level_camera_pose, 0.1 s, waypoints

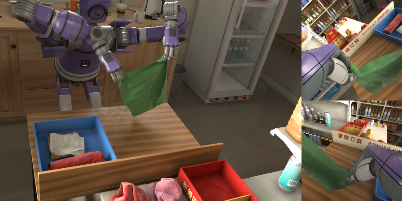R -33 681 1281, 40 89 24, 47 3 -88, 0, tips 14 41 126, 21 49 125, 3 48 126, -13 47 122. L 162 576 1349, 0 100 6, -17 -6 98, 0, tips 16 -43 123, 21 -56 125, 5 -52 124, -12 -50 122. Base. Camera 927, 8 52 85, 99 -16 0
R492670570540589524547503412000t500500500i500500500m500500500r500500500 L541644587500600506483494598000t500500500i500500500m500500500r500500500 B500500500

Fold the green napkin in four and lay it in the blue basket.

R487667572529594518544503410000t503522491i498488496m501493496 L539648591500600506481494598000t501490496i499508496m500502499 B500499500
